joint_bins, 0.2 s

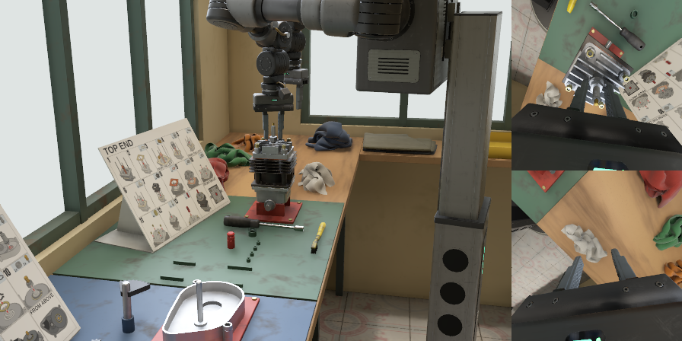R joints 106 40 -125 110 -64 4 -101, 489 -311 1082, 0 0 -100, 98 -20 0, 52. L joints 94 -4 -110 100 -70 0 136, 426 -13 1047, 0 0 -100, 84 54 0, 30. Torso joints 914. Base. Camera -250 1547 1435, 41 -87 -28, -91 -42 -1

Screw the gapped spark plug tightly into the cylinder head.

128 128 128 128 128 128 128 121 127 129 128 128 129 128 128 69 128 128 128 128
